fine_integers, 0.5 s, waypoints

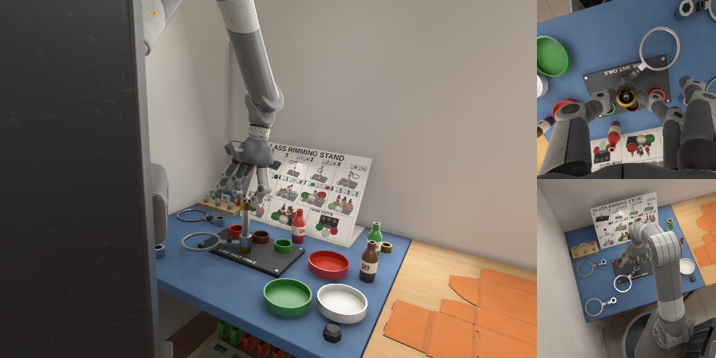R 371 -313 173, -9 16 -98, 89 46 -1, 30, tips 0 -28 176, 30 95 176, 0 25 177, -30 95 176. Base. Camera -484 -128 499, 92 -26 -29, -26 -96 5
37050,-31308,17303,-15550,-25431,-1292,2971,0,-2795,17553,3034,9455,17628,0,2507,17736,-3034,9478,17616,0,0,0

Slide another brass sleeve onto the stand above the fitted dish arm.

37063,-31376,10367,-15546,-25455,-1292,1476,0,-2056,17383,3034,9414,17646,0,1320,17393,-3034,9573,17618,12,0,0
